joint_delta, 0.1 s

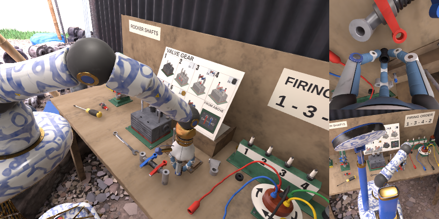R joints 59 62 31 81 -39 47 -45, 483 -346 29, 0 0 -100, 87 50 0, 19, tips 0 -17 146, 15 9 146, -15 9 146. Torso joints 587. Base. Camera 85 -620 609, 61 58 -54, 72 -69 7

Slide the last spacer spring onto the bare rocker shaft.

R502462511521514517504485t500513494i484490491m516490491
